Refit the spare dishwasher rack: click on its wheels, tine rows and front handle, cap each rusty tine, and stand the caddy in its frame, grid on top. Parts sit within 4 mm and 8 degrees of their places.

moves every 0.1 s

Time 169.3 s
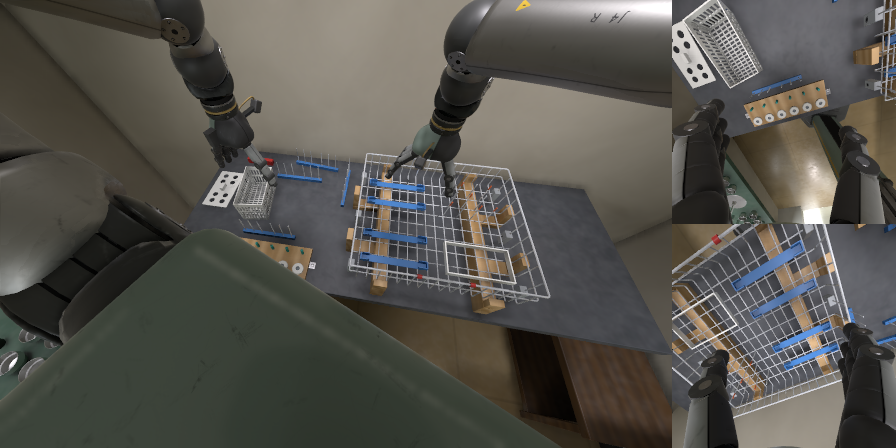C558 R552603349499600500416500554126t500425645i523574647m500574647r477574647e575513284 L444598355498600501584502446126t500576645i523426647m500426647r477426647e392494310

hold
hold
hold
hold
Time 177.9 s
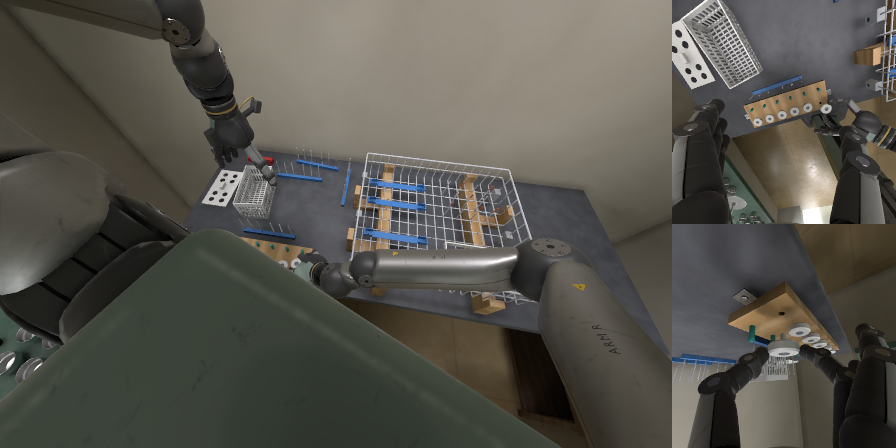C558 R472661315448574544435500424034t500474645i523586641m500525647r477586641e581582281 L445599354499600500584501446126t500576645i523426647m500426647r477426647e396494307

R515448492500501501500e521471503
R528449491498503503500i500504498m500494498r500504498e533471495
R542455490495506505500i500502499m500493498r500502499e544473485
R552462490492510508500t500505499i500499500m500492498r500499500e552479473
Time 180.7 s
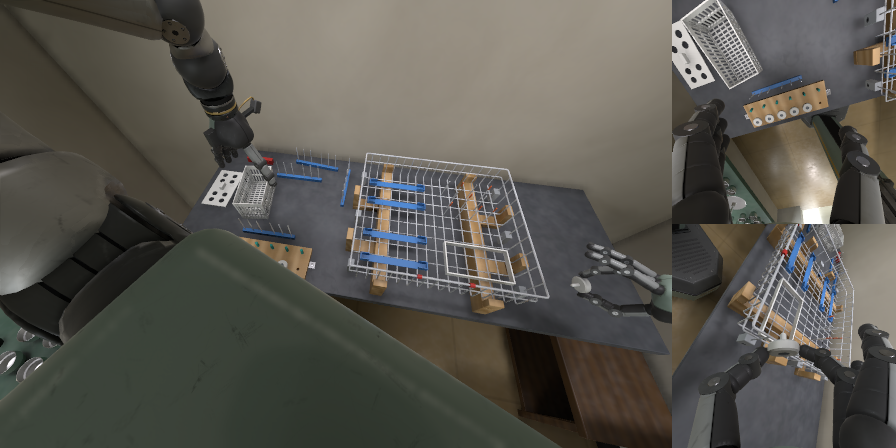C558 R647628288435560547483429568033t500474645i523586641m500524647r477586641e638552203 L445599355499600500584501446126t500576645i523426647m500426647r477426647e395494307

R538544495487512510500i500494503r500494503e495519557
R523554497487512509500e491535551
R507561498487511509500i500494503r500494503e485547542
R498558498489510509500e482550533
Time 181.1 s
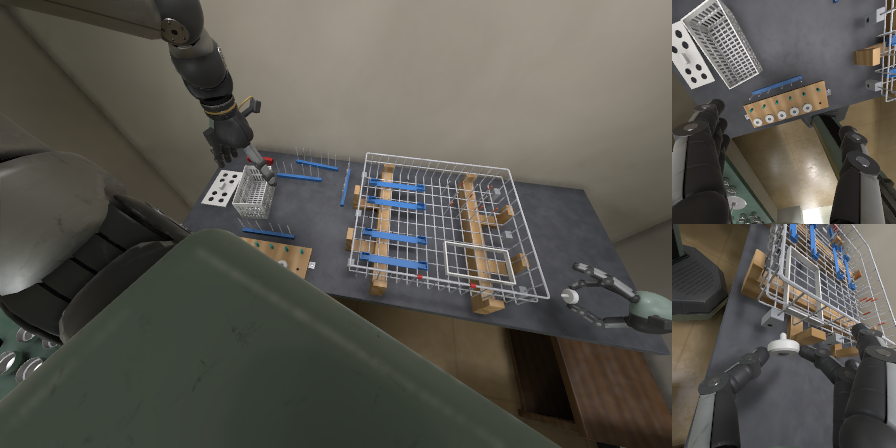C558 R656651287434559546506443582033t500474645i523580644m500524646r477580644e635565225 L444599355499600500584501446126t500576645i523426647m500426647r477426647e395494306

R494550499491509508500e479549527
R493536499494505504500
R492523500497502501500
R495510500499501500500t500505499i500501500m500493498r500501500
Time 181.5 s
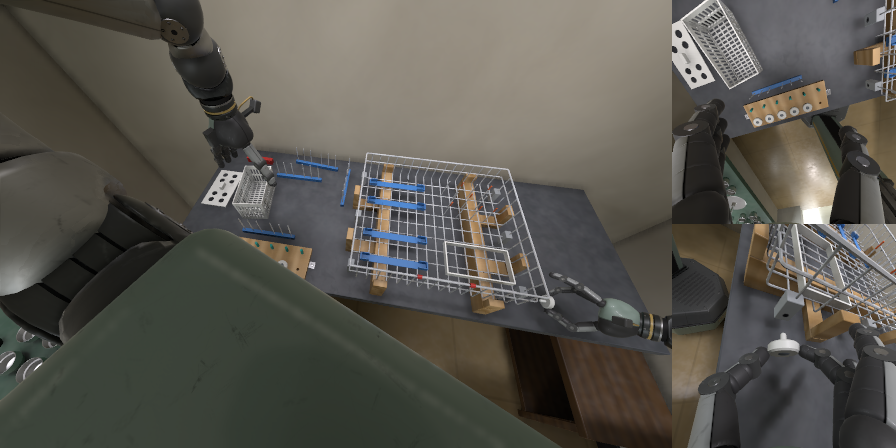C558 R654665287433559546515450585033t500474645i523579644m500524646r477579644e628580232 L445599355499600500584501446126t500576645i523426647m500426647r477426647e395494306

Rt500503499i500504498m500495498r500505498
Ri500507496r500507496
Ri500508496r500508496
Ri500507496r500507496
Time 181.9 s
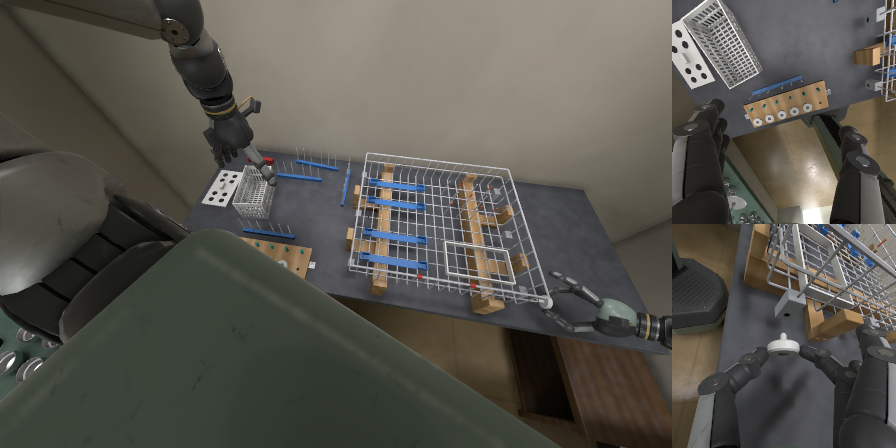C558 R654666288433559546515450585034t500473645i523586641m500524646r477586641e628581233 L445599355499600500584501446126t500576645i523426647m500426647r477426647e395494307

hold
Ri500503498m500495499r500503498
hold
hold
R497498499
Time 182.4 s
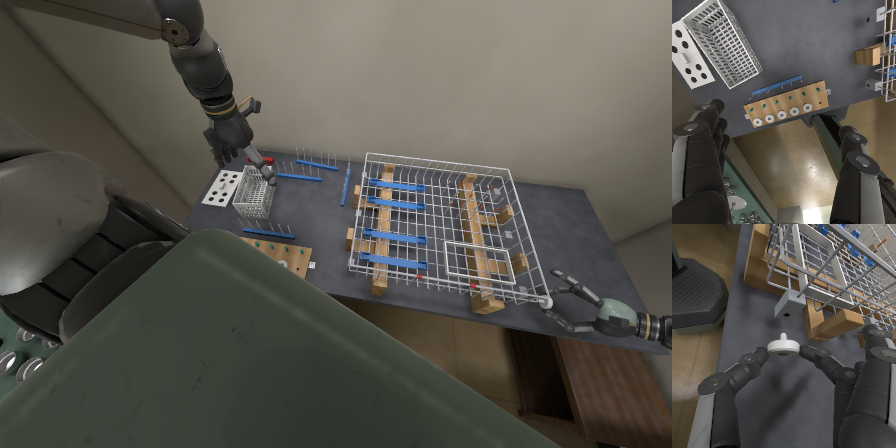C558 R654666288433559546515450585034t500473645i523590639m500525646r477590638e628581233 L445599355499600500584501446126t500576645i523426647m500426647r477426647e395494307

hold
hold
hold
R496500501
R493501503500499500500
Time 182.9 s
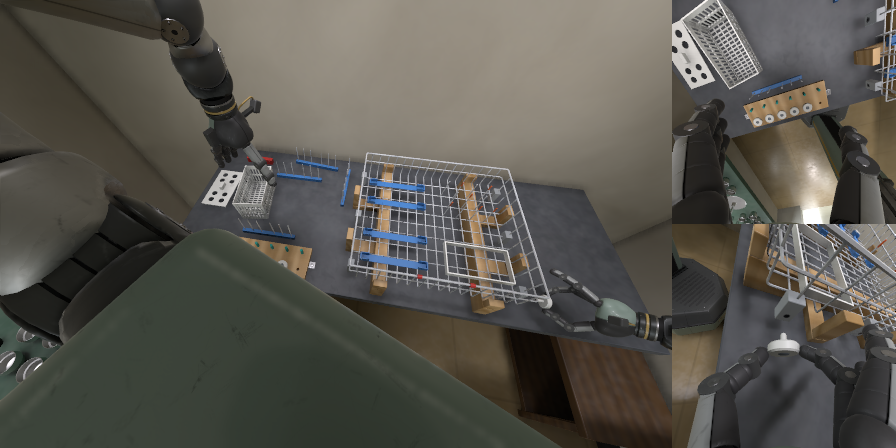C558 R653666288433559546515450585034t500473645i523590639m500525646r477590638e628580232 L445599355499600500584501446126t500576645i523426647m500426647r477426647e395494307

R491502504
R491502504
R491501503500499500500
R491501503
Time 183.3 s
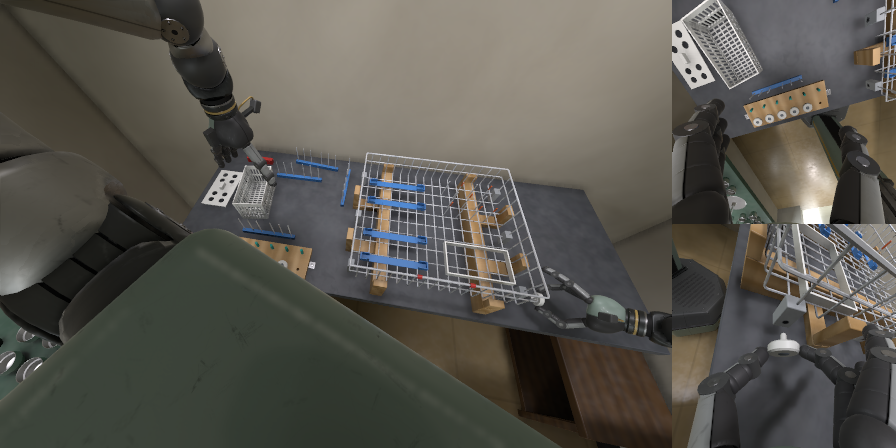C558 R650667290433559545514450586034t500473645i523590639m500525646r477590638e628580233 L445599355499600500584501446126t500576645i523426647m500426647r477426647e395494307

R492502504
R492502504500499499500
R491501504
R492501503
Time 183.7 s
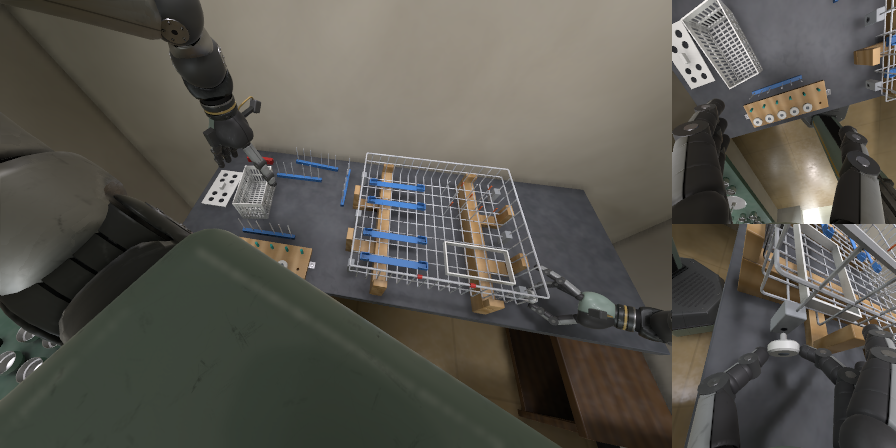C558 R647668292433559544512450586034t500473645i523590639m500525646r477590638e628580233 L445599355499600500584501446126t500576645i523426647m500426647r477426647e395494307

R495500501
R498499500
hold
hold
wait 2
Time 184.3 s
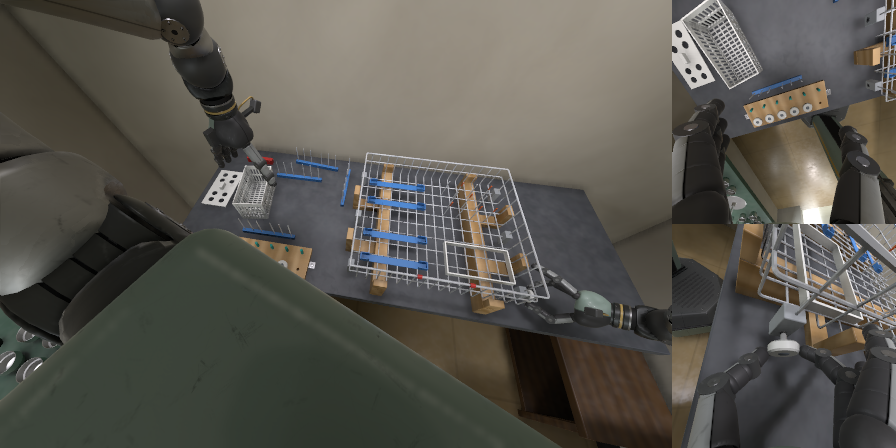C558 R646669293433559544512450586034t500473645i523590639m500525646r477590638e628580233 L445599355499600500584501446126t500576645i523426647m500426647r477426647e395494307

R499499499500499500500
R498499499
R496498500
R495499499
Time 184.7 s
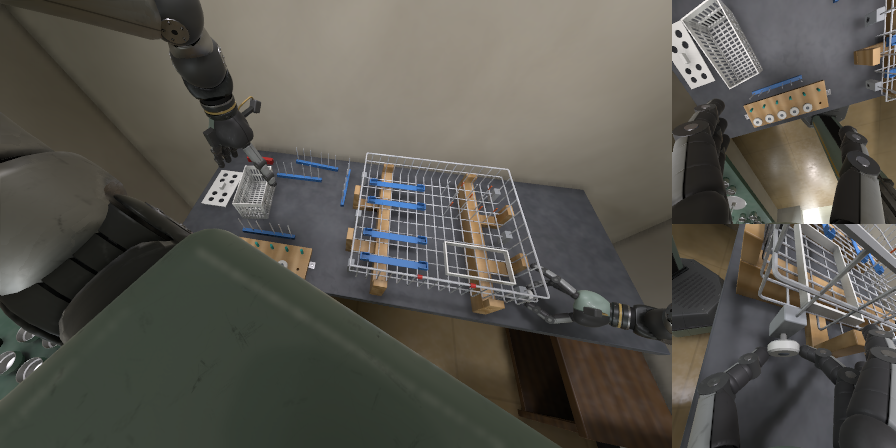C558 R645669293432559544512450586034t500473645i523590639m500525646r477590638e628579233 L445599355499600500584501446126t500576645i523426647m500426647r477426647e395494307

R495499499
R495499499
R495498500
R495498500
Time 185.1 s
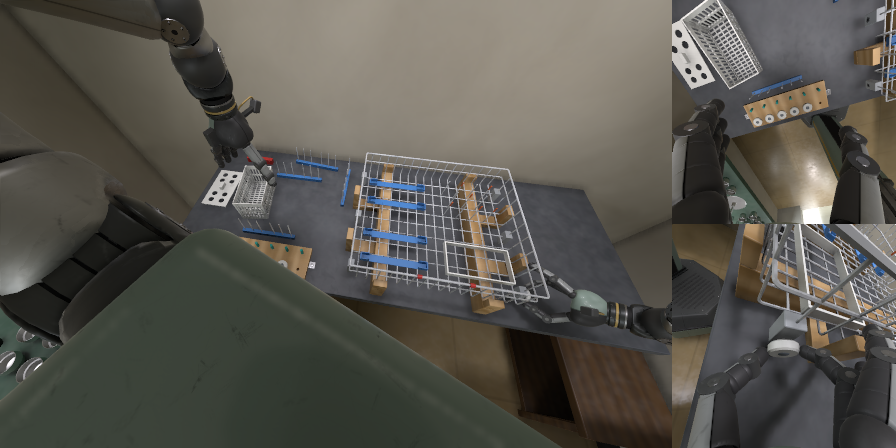C558 R643668293432559544512450586034t500473645i523590639m500525646r477590638e629579231 L445599355499600500584501446126t500576645i523426647m500426647r477426647e395494307

R495499499
hold
hold
hold
Rt500502500m500497500
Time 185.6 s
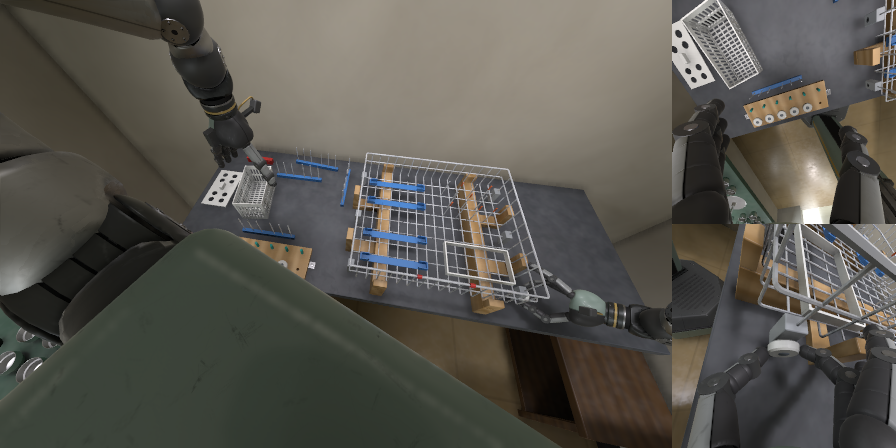C558 R642669293432559544512450586034t500473645i523590638m500525646r477590638e629578230 L444599355499600500584501446126t500576645i523426647m500426647r477426647e395494307

Rt500501500m500499500
Rt500499500m500501500
Rt500499500
Rt500498500m500501500
Rt500498500m500501500
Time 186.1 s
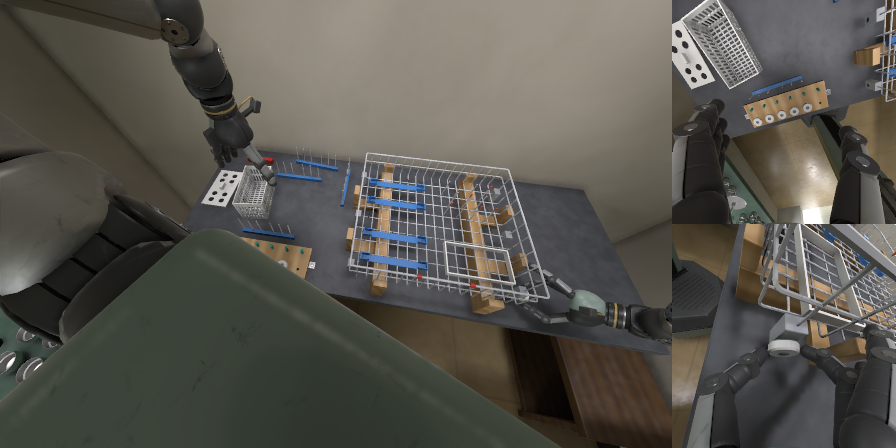C558 R642669293432559544512450586037t500472645i523590638m500526646r477590638e629578230 L445599355499600500584501446126t500576645i523426647m500426647r477426647e395494307

Rt500495500i500501500m500505500
Rt500495500i500505496r500506496
Ri500506495r500509493
Ri500508494r500510493
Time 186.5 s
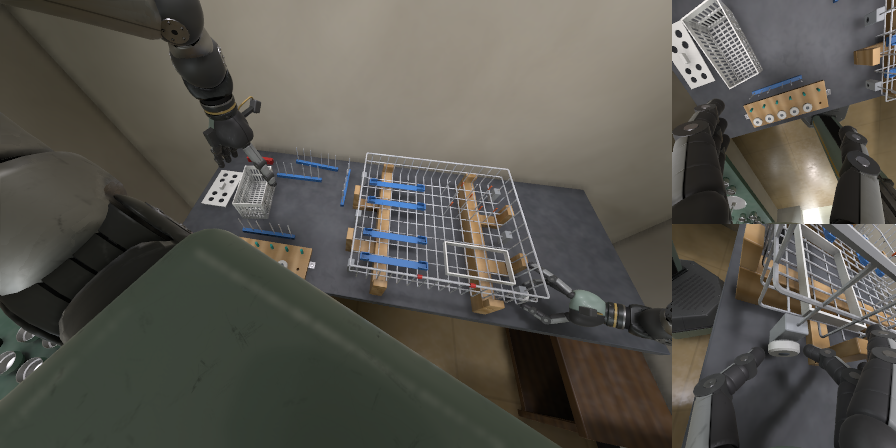C558 R642669293432559544512450586045t500468645i523593636m500531647r477594636e629578230 L445599355499600500584501446126t500576645i523426647m500426647r477426647e395494307

Ri500509493m500501500r500507494
Ri500505496m500501500r500505496
R502499499i500504497
R506500497
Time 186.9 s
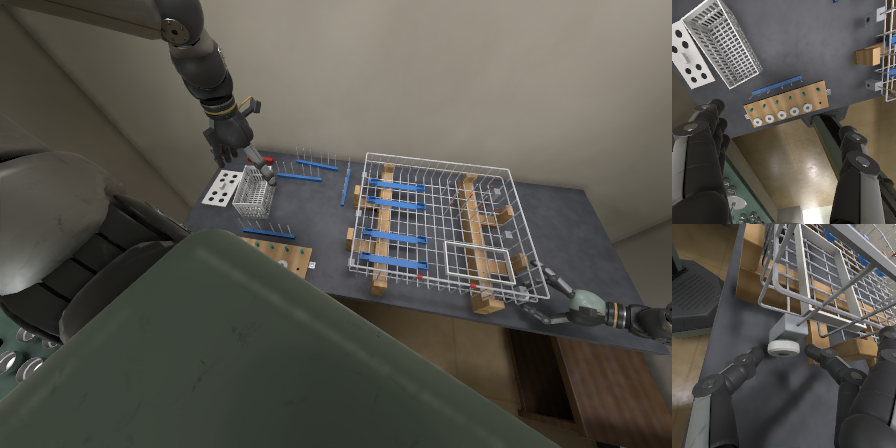C558 R643669293432559543512450586047t500467645i523601630m500532647r477602629e629579231 L445599355499600500584501446126t500576645i523426647m500426647r477426647e395494307

R510500497t500501500m500499500
R512500498t500504499i500498502m500494499r500498502
R508499499t500502500i500499500m500499500r500499500
R503498499t500502500m500498500
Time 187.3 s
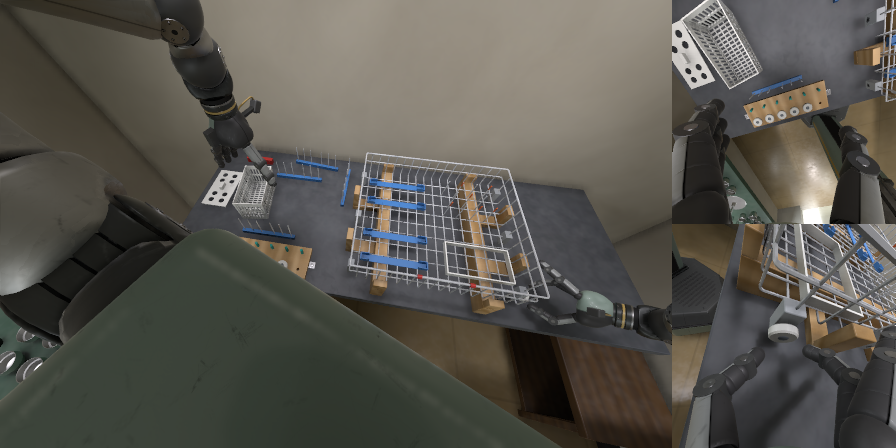C558 R648669293432559543512450586042t500469645i523602630m500529646r477602630e626581235 L445599355499600500584501446126t500576645i523426647m500426647r477426647e395494307

Ri500501499r500501499
R499499499r500502498
Rt500503500m500497500r500504497
Rt500506500m500494500
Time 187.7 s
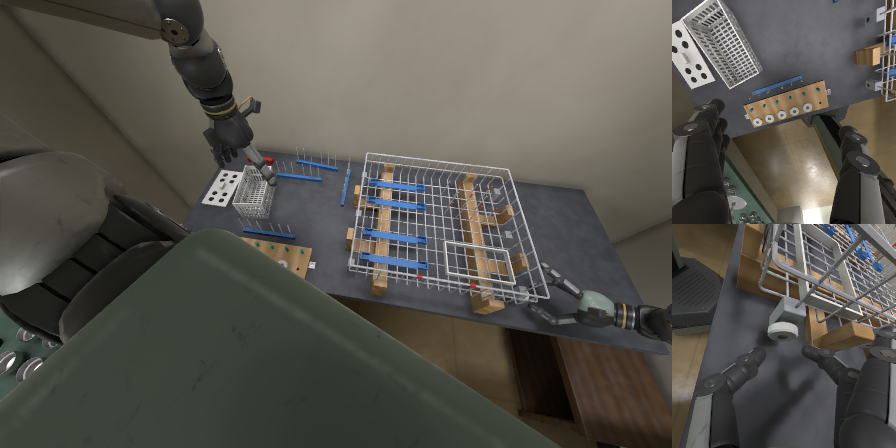C558 R648669293432559544512450586040t500470645i523601631m500528646r477601631e626582236 L445599355499600500584501446126t500576645i523426647m500426647r477426647e395494307

Rt500510500m500491500
Rt500512500m500489500
Rt500512500m500489500
Rt500503499i500501499m500495499r500499501
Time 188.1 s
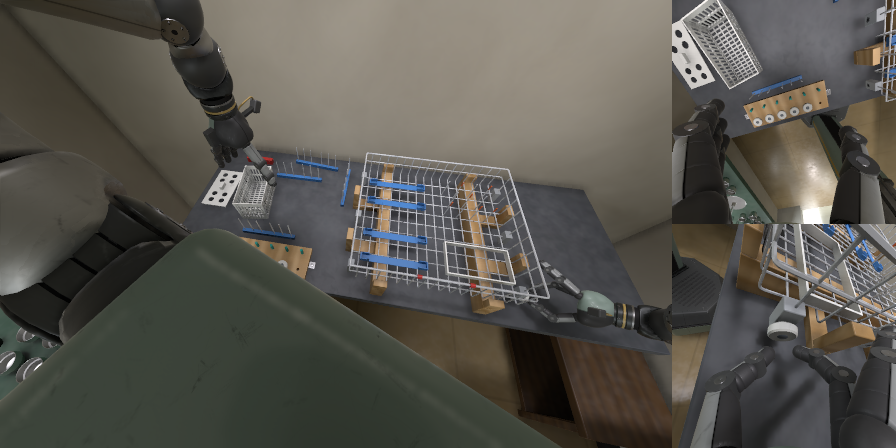C558 R648669293432559544512450586017t500482645i523601631m500516647r477602629e626582235 L445599355499600500584501446126t500576645i523426647m500426647r477426647e395494307

Rt500501500i500502498m500499500r500500499
Rt500502500m500499500
Rt500502500i500502498m500498500r500500499
Rt500505499i500499500m500493498r500498502
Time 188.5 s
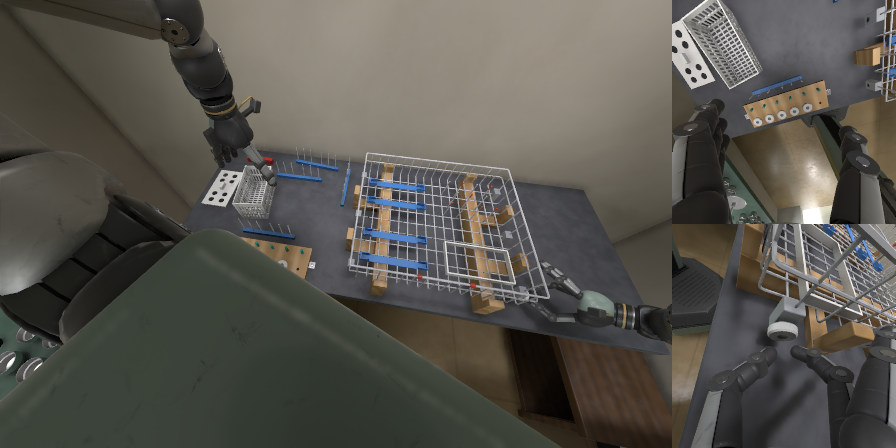C558 R648669293432559544512450586014t500483645i523600631m500515646r477602629e626582235 L445599355499600500584501446126t500576645i523426647m500426647r477426647e395494307

Rt500502500i500502498m500498500r500501500
Rm500498500
Rt500504499i500502498m500495499r500497503
Rt500500501i500504496m500501500r500499500
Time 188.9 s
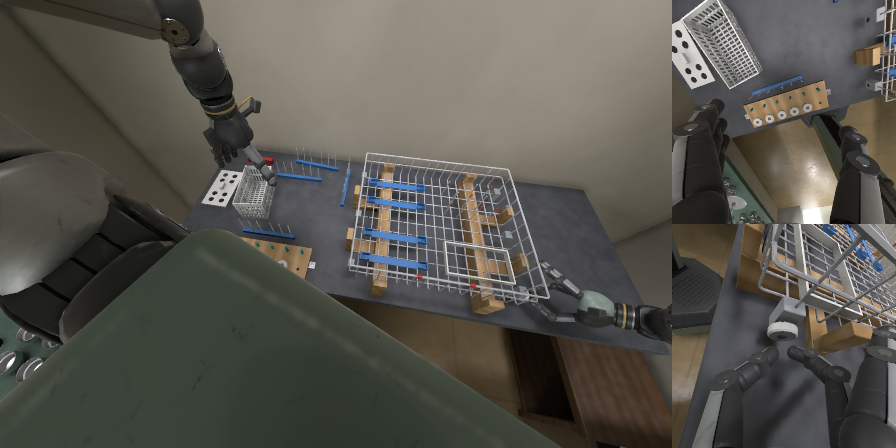C558 R648669293432559544512450586007t500486644i523598633m500510645r477601630e626582235 L445599355499600500584501446126t500576645i523426647m500426647r477426647e395494307

R497498499t500503499i500503498m500496499r500499501
R495498500t500499501m500503502r500502498
R494499500i500504496m500502501
R492499500i500503497m500503501
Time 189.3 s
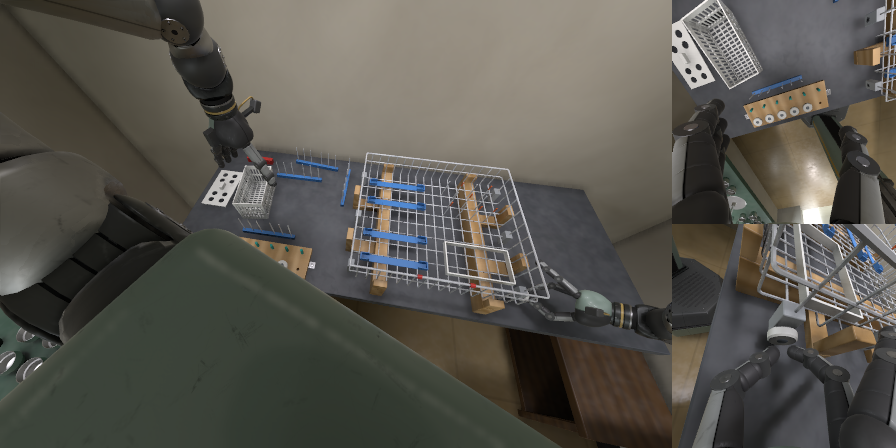C558 R646669293432559544512450586008t500486645i523601631m500512646r477601631e627581235 L445599355499600500584501446126t500576645i523426647m500426647r477426647e395494307

R491499500r500502498
R490499500
R489499501500500501500
R487499502e500501499
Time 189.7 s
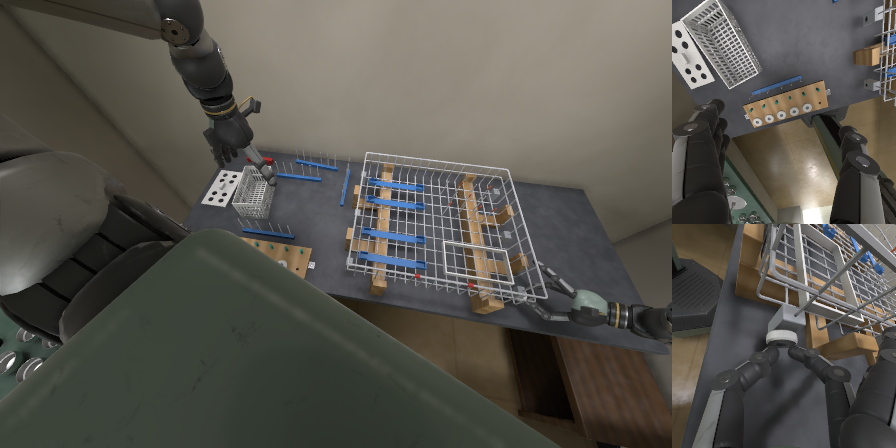C558 R643669293433559544512450586009t500485645i523602629m500512646r477601631e628579232 L444599355499600500584501446126t500576645i523426647m500426647r477426647e395494307

R488499502m500501501e499502500
R488499502m500501501r500503497e499502501
Re498503503
hold
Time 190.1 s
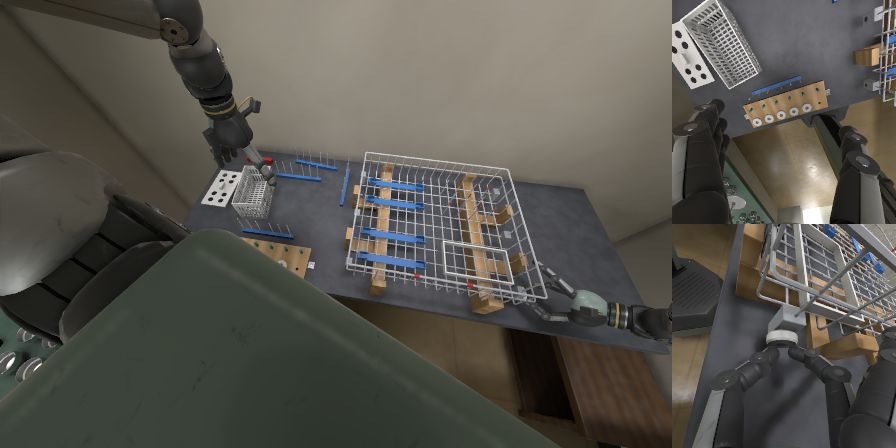C558 R643669293433560544512450586009t500486645i523602629m500512646r477601631e628578231 L444599355499600500584501446126t500576645i523426647m500426647r477426647e394494307

Rm500502501
hold
R487499503m500502502
R484499504
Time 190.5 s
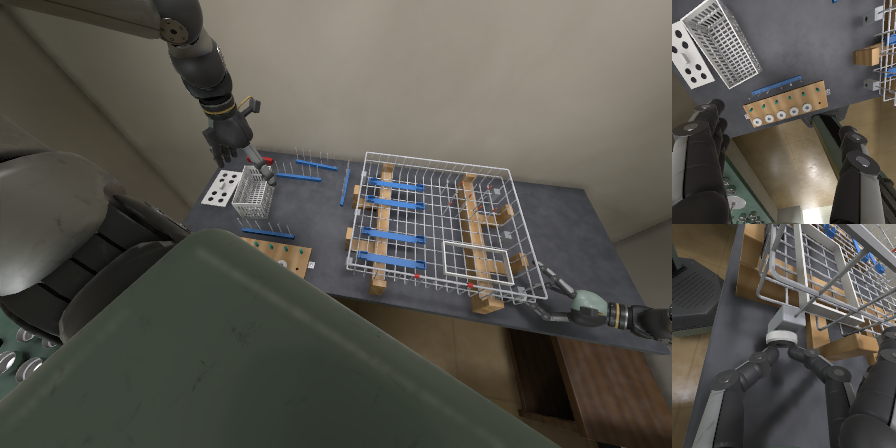C558 R642668293433560544512450586009t500485645i523602629m500512646r477601631e628578231 L444599355499600500584501446126t500576645i523426647m500426647r477426647e394494306

R483499504m500503502
R482499504
R482499505
Rm500504502
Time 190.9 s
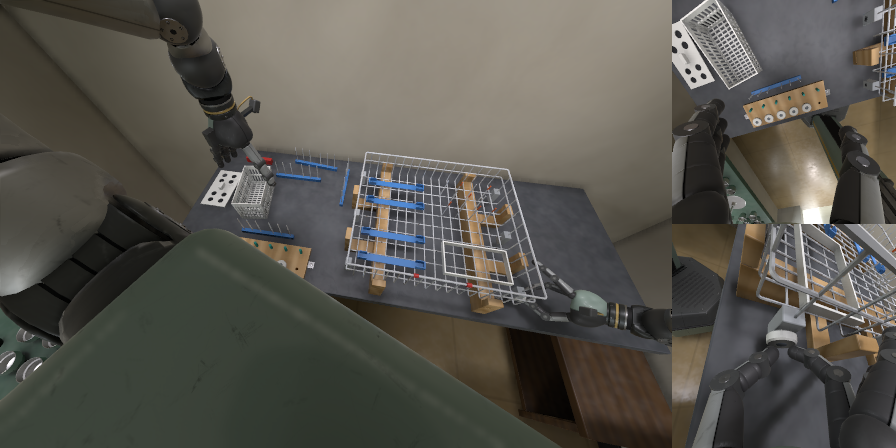C558 R642668293434560544512450586009t500485645i523602629m500512646r477601631e629578229 L444599355499600500584501446126t500576645i523426647m500426647r477426647e394494307

hold
hold
R495500503t500497500m500507503
R508499501
R515489499t500493500m500512502
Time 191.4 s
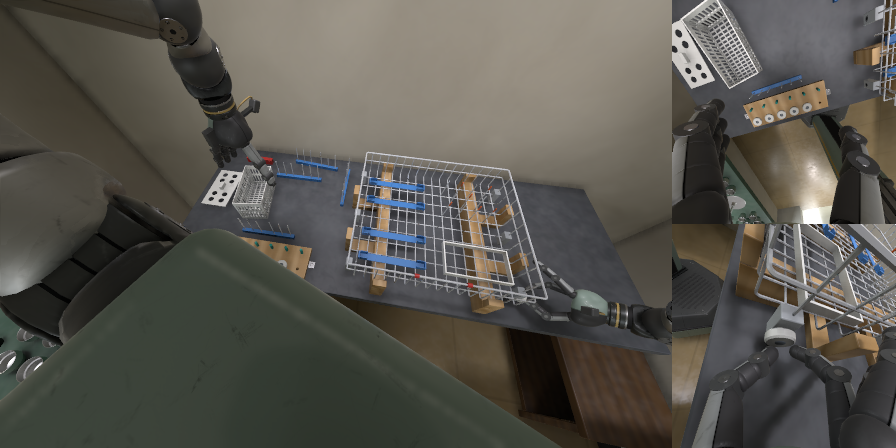C558 R645668294432559544512450586014t500484645i523602629m500516648r477601631e627580234 L444599355499600500584501446126t500576645i523426647m500426647r477426647e395494307

R515477497502499499500t500492500m500508499
R513460496506494495500t500490500m500508498
R509446496510489492500t500489500m500508499
R502436498513487490500t500488500m500510499
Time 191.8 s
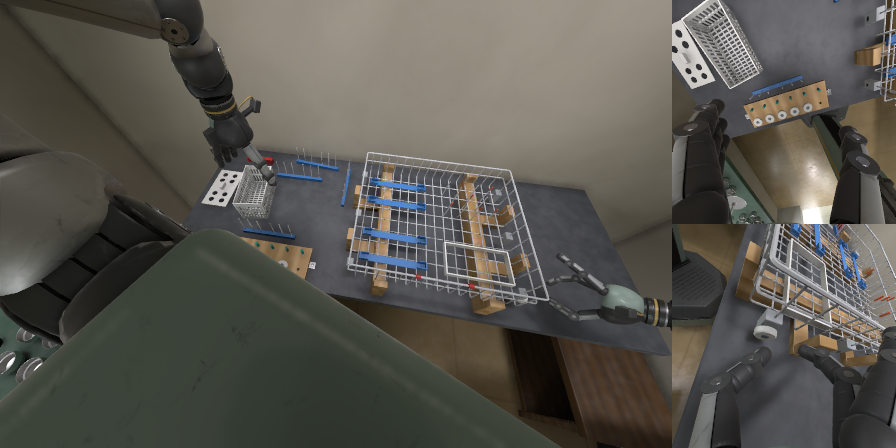C558 R650652292432560543501442582033t500475645i523603629m500525647r477601631e633568229 L444599355499600500584501446126t500576645i523426647m500426647r477426647e395494306

R490436500513487490500
R472444503513486490500
R455454506514485490500
R444467507514485490500
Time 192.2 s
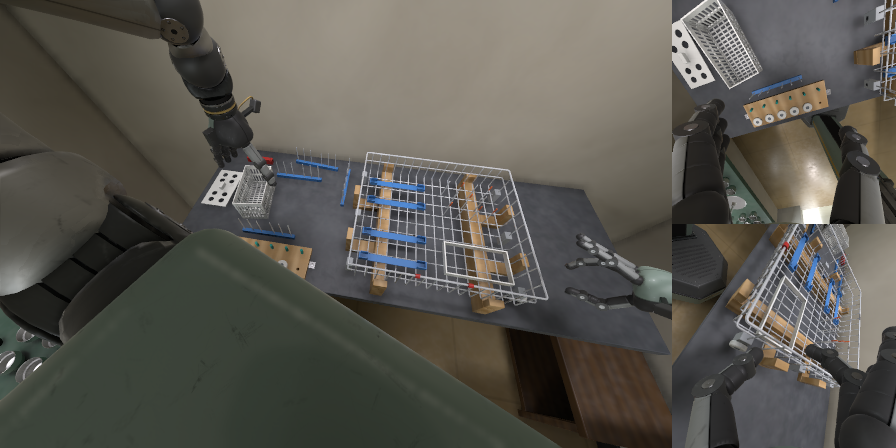C558 R640629294433562541475429566049t500466645i523603629m500533646r477601631e638553210 L445599355499600500584501446126t500576645i523426647m500426647r477426647e395494307

R437477508514485490500
R434488508513486491500
R432493509513485491500
R432497509514485491500
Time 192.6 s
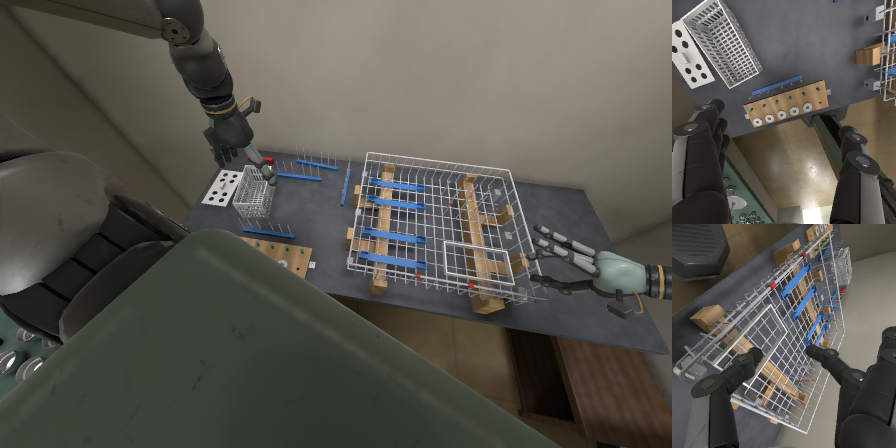C558 R612622298434565539451424543049t500466645i523603629m500533646r477601631e638553198 L445599355499600500584501446126t500576645i523426647m500426647r477426647e396494307

R433498508514485491500
R431499508513485491500
R432499508513485491500e500503516
R434499507513485492500e501503523
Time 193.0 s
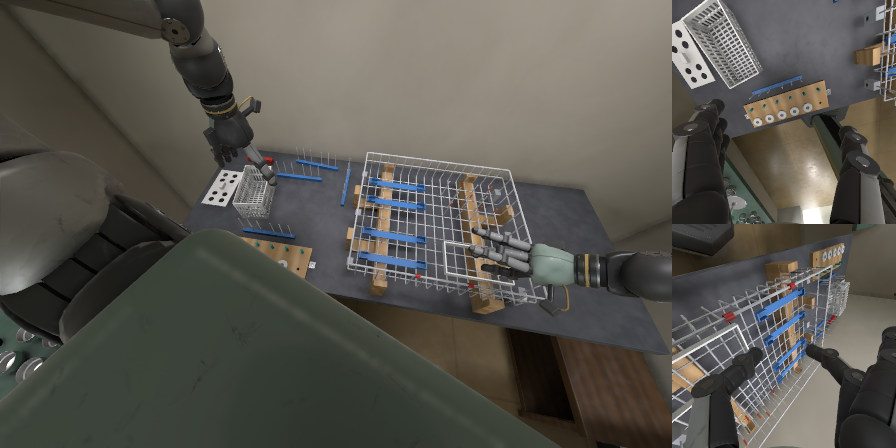C558 R583623301435567537433427514049t500466645i523603629m500533646r477601631e638555201 L445599355499600500584501446126t500576645i523426647m500426647r477426647e396494307

R433498508514485492500e500503528
R432499507514485491500e498507537
R434499507513485491500e496507542
R434500507513485491500
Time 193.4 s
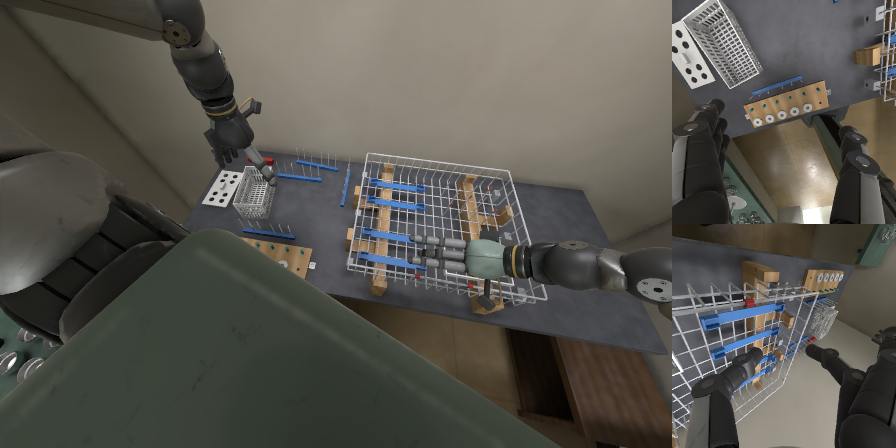C558 R554623305436568536424437483049t500466645i523603629m500533646r477601631e638558216 L445600355499600500584501446126t500576645i523426647m500426647r477426647e396494307

R433501507513484491500
R434502507513484492500
R435504507512485492500e476506561
R435506507513485492500
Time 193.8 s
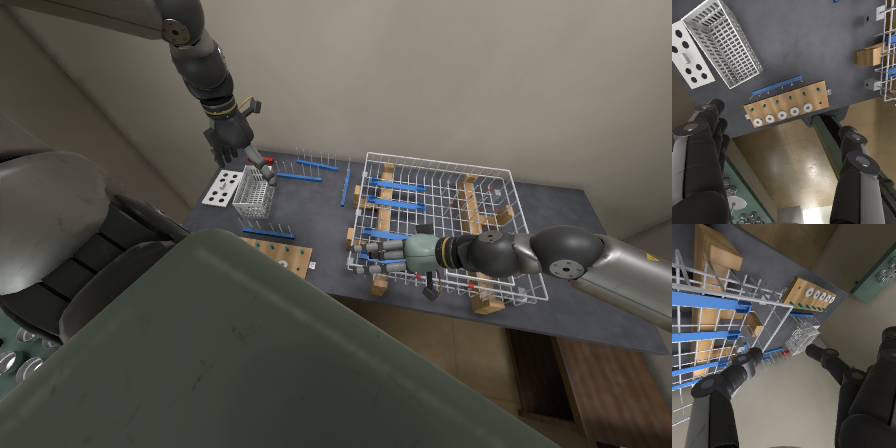C558 R525624309437570533424454454049t500466645i523603629m500533646r477601631e630561242 L445599355499600500584501446126t500576645i523426647m500426647r477426647e396494307

R434507507513484491500
R435510506512484492500
R435512506513484492500e450507554
R438515506513484492500
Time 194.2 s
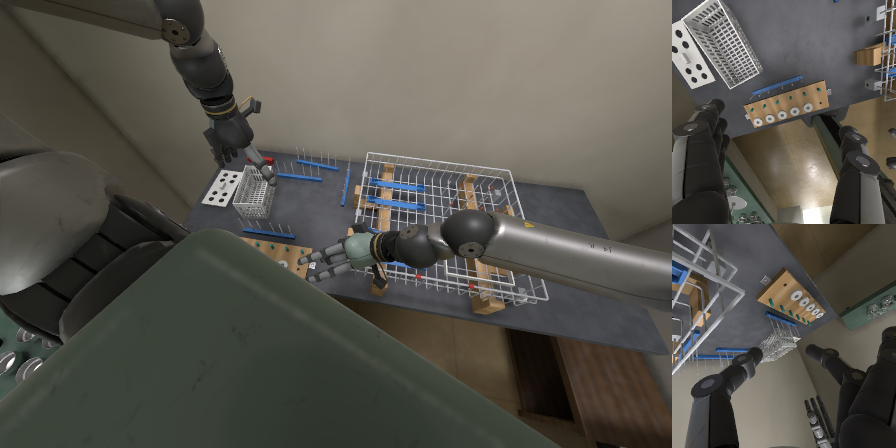C558 R496629313438572531435475429049t500466645i523603629m500533646r477601631e611565267 L445600355499600500584501446126t500576645i523426647m500426647r477426647e396494306

R438517506513484492500
R439522506512484492500
R441527506512485493500e440510529
R450537506508490495500
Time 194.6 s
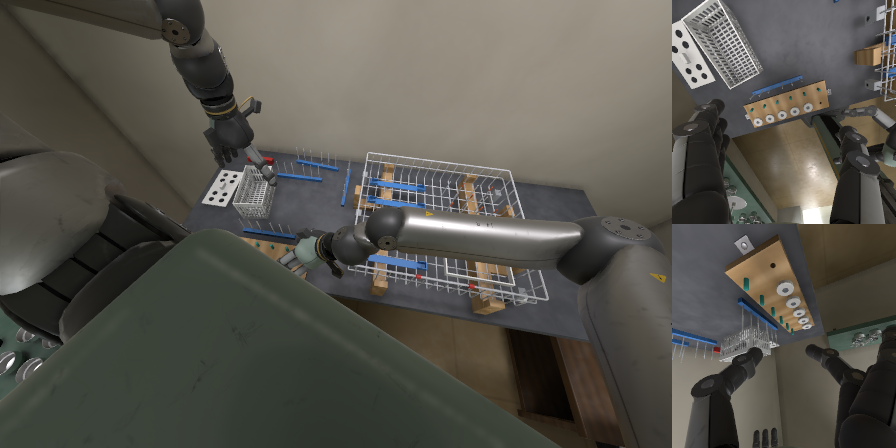C558 R469639316439573530453496412049t500466645i523603629m500533646r477601631e586569283 L445599355499600500584501446126t500576645i523426647m500426647r477426647e396494306

R461545506504495498500
R476548505
R489546503
R498535501500501500500
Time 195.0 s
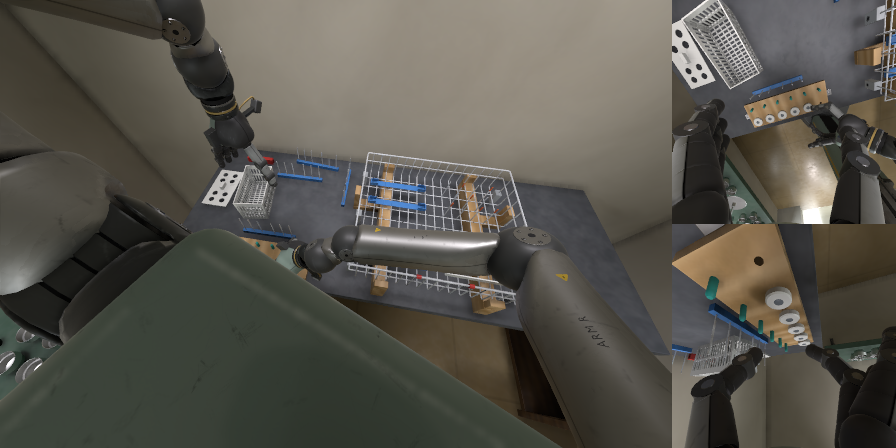C558 R457659319439574529457500410049t500466645i523603629m500533646r477601631e572581284 L445599354499600500584501446126t500576645i523426647m500426647r477426647e397494306

R500522500
R500511499
hold
hold
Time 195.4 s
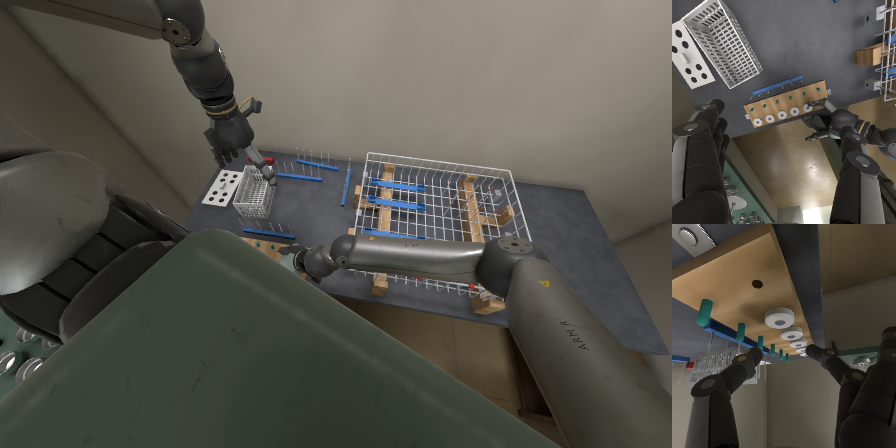C558 R456666319439574529457500410049t500466645i523603629m500533646r477601631e569585283 L445599354499600500584501446126t500576645i523426647m500426647r477426647e396494306

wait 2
R501499499
R501499499
R502499499
R502500499
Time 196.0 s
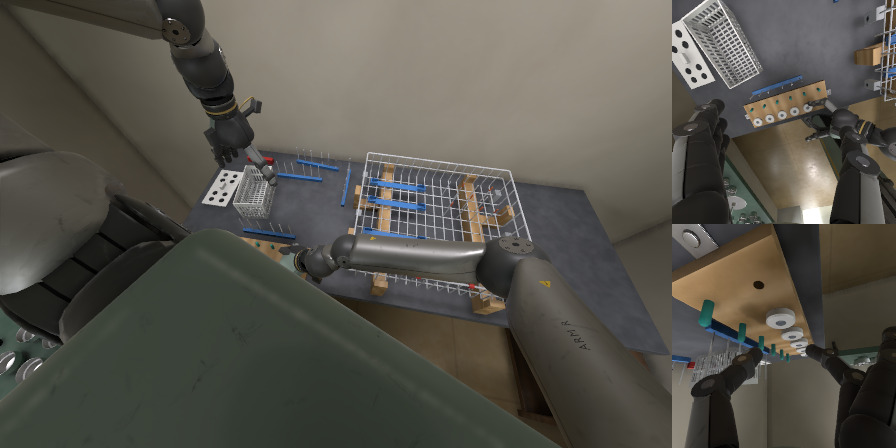C558 R457666319439574529457500410049t500466645i523603629m500533646r477601631e570585283 L445599354499600500584501446126t500576645i523426647m500426647r477426647e397494306

hold
hold
hold
R501511498500499499500t500502500m500498500r500502498
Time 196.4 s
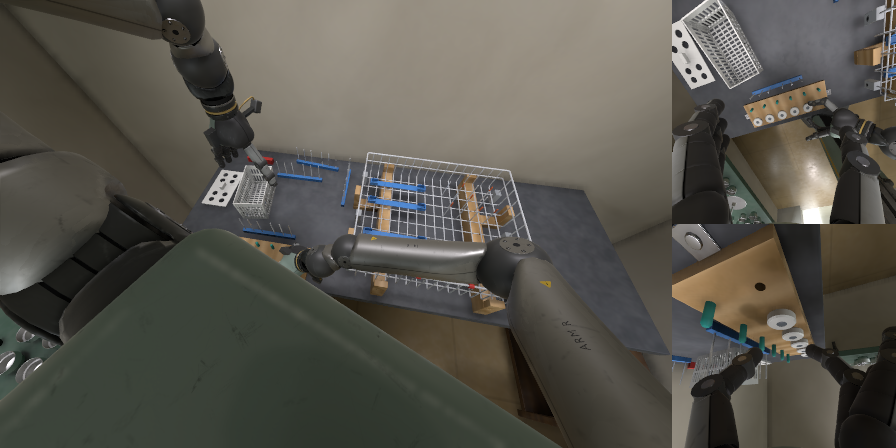C558 R457666319439574529457500410049t500466645i523603629m500533646r477601631e570585283 L445599354499600500584501446126t500576645i523426647m500426647r477426647e396494306

R502523498500499498500t500504499i500499501m500495499e495518492
R502524499t500501500i500501500m500499500e495521490
R502518499t500502500i500500501m500498500
R501510498t500506499i500497503m500492499r500501499
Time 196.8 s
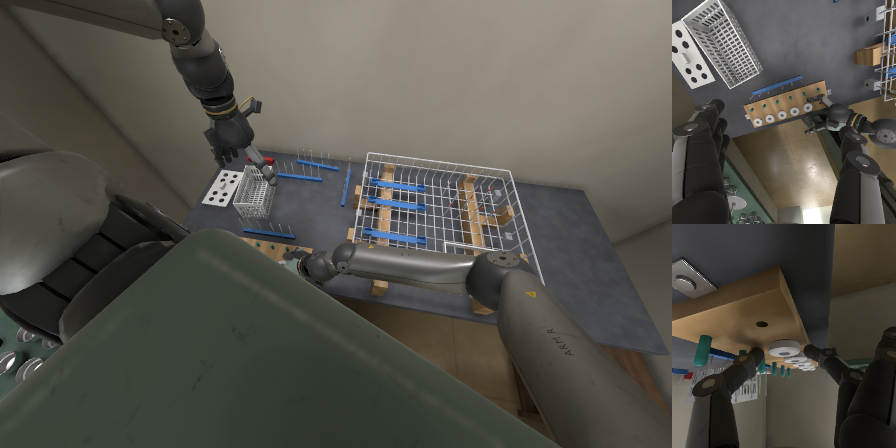C558 R457676319440575529457501409045t500468645i523603629m500530646r477600632e568592280 L445600355499600500584501446126t500576645i523426647m500426647r477426647e396494307

Rt500503500i500499500m500498500r500503497
Rt500505500m500496500r500503497
Rm500497501
Rt500505500
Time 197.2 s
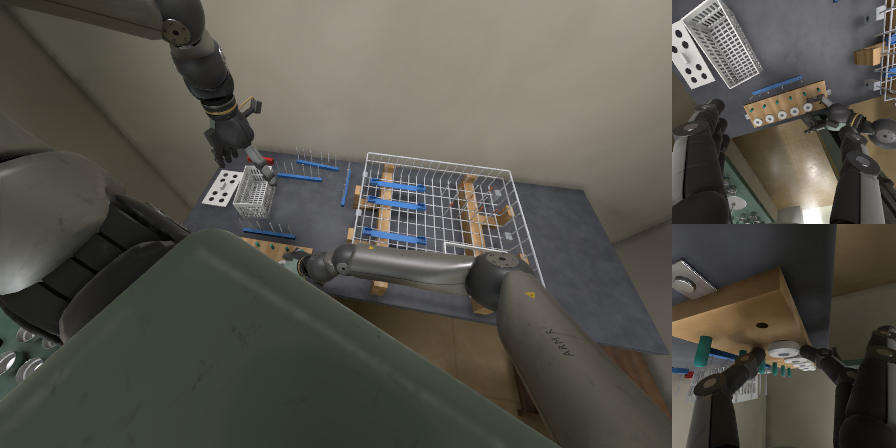C558 R457676319440575529457501410038t500469645i523599633m500526646r477599632e568592279 L445600355499600500584501446126t500576645i523426647m500426647r477426647e396494307

Rm500496500
Rt500505500m500501500
Rt500505500m500501500
hold
Rt500505500
Rt500502500m500498500
Rt500507498i500503497m500490497r500502498
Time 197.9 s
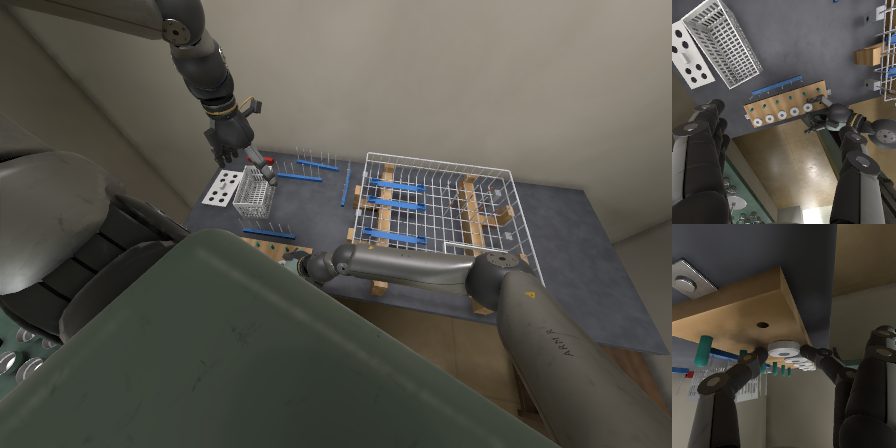C558 R457676320440574530457501410036t500472645i523598633m500526647r477599632e568592279 L445600355499600500584501446126t500576645i523426647m500426647r477426647e396494307

Rt500511497i500499500m500483495r500499501
Rt500514496i500496503m500480494r500495504
Ri500495504m500482494r500494505
Rt500514496i500497503r500494505
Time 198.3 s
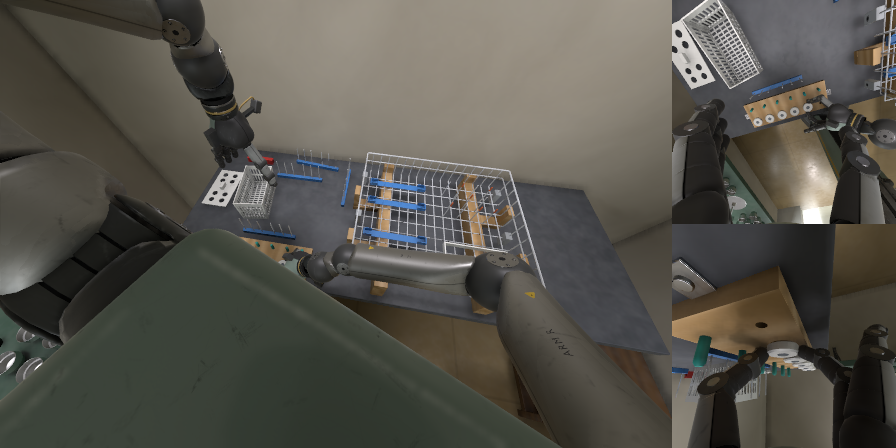C558 R457676319440575529457501410032t500473645i523592638m500523646r477595636e568592279 L445600355499600500584501446126t500576645i523426647m500426647r477426647e396494307

Ri500498501r500495504
Ri500498501r500496503
Rt500513496i500496502m500484495
R501501498t500511497i500495503m500486496r500498501
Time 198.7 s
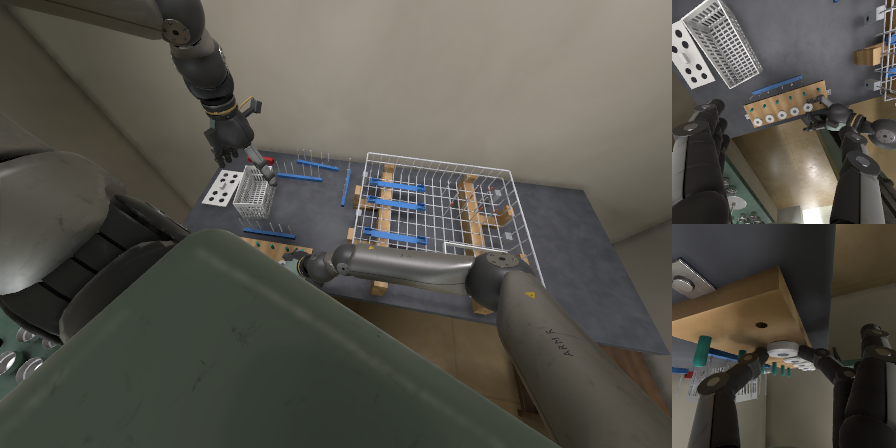C558 R457676319440574529457501410032t500473645i523588640m500523646r477590639e568592279 L445600355499600500584501446126t500576645i523426647m500426647r477426647e396494307

R501499498t500510498i500495503m500488497
R501496498t500509498i500495503m500489497
R500491499m500489497r500497501
R500486499t500505498m500493498r500496502
